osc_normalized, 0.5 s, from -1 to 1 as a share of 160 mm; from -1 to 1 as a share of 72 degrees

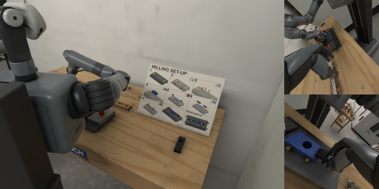R 453 98 87, 1 0 -100, -92 39 -1, 27, tips 18 25 124, 25 68 125, 6 68 124, -14 43 56. L 501 360 139, 1 0 -100, 26 97 0, 47, tips 17 -15 124, 26 -78 125, 6 -78 125, -13 -40 66. Base. Camera -446 -421 637, 87 9 -49, 11 -99 2

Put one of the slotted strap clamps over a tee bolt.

[0.003, 0.002, -0.010, 0.000, 0.000, 0.000, 0.30, -0.007, -0.145, 0.034, 0.006, 0.089, 0.017, 0.000, 0.079, 0.021, 0.000, 0.000, 0.000, 0.000, 0.000, 0.000, 0.000, 0.000, 0.000, 0.03, 0.000, 0.000, 0.000, 0.000, 0.000, 0.000, 0.000, 0.000, 0.000, 0.000, 0.000, 0.000, 0.000, 0.000, 0.000]
